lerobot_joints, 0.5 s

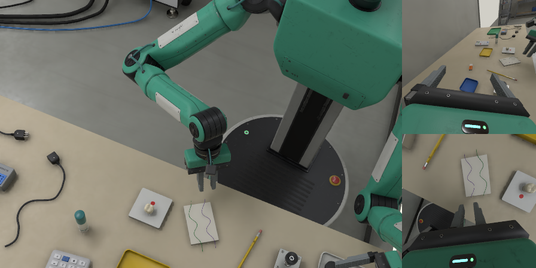R joints 39 36 -46 124 -127 99 18, 498 -131 859, 23 23 -95, 70 -72 0, 22. L joints 28 5 24 114 63 -98 119, 615 269 1017, 61 -74 -29, -79 -51 -35, 110. Torso joints 591. Camera 1053 58 2040, -49 -20 -85, -51 86 9
{"right_j1.pos": 38.9, "right_j2.pos": 36.3, "right_j3.pos": -45.7, "right_j4.pos": 124.4, "right_j5.pos": -127.0, "right_j6.pos": 98.5, "right_j7.pos": 18.5, "right_grip.pos": 20, "left_j1.pos": 27.5, "left_j2.pos": 5.4, "left_j3.pos": 23.8, "left_j4.pos": 113.6, "left_j5.pos": 63.1, "left_j6.pos": -98.0, "left_j7.pos": 119.0, "left_grip.pos": 100, "t1.pos": 590.9}

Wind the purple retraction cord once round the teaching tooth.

{"right_j1.pos": 36.9, "right_j2.pos": 35.6, "right_j3.pos": -47.7, "right_j4.pos": 120.8, "right_j5.pos": -130.7, "right_j6.pos": 94.6, "right_j7.pos": 17.4, "right_grip.pos": 20, "left_j1.pos": 27.5, "left_j2.pos": 5.4, "left_j3.pos": 23.8, "left_j4.pos": 113.6, "left_j5.pos": 63.1, "left_j6.pos": -98.0, "left_j7.pos": 119.0, "left_grip.pos": 100, "t1.pos": 591.0}
